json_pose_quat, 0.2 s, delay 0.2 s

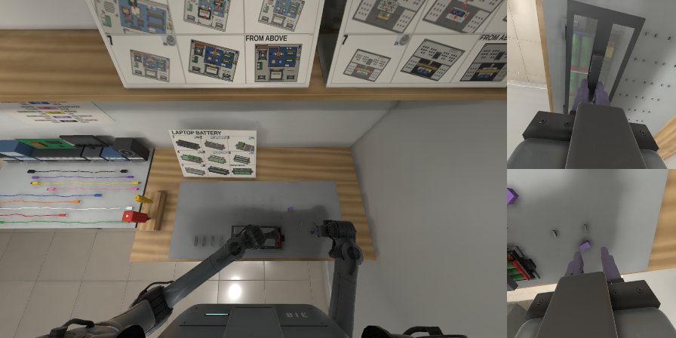R 230 -328 76, 0 0 -100, 1 -100 0, 36. L 208 -3 75, 0 1 -100, 100 -2 0, 15. Base. Head 0 69. Camera 216 0 947, 36 0 -93, 0 -100 0
{"right": {"position": [0.230, -0.328, 0.076], "rotation": [0.001, -1.000, -0.004, 0.000], "gripper": 0.036}, "left": {"position": [0.208, -0.003, 0.075], "rotation": [0.001, -0.713, -0.701, -0.003], "gripper": 0.015}, "base": [0.000, 0.000, 0.000], "head": [0.002, 1.200]}

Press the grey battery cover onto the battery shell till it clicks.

{"right": {"position": [0.230, -0.328, 0.075], "rotation": [0.002, -1.000, -0.004, 0.000]}, "left": {"position": [0.198, -0.028, 0.068], "rotation": [0.003, -0.706, -0.708, 0.001], "gripper": 0.000}, "head": [0.000, 1.200]}
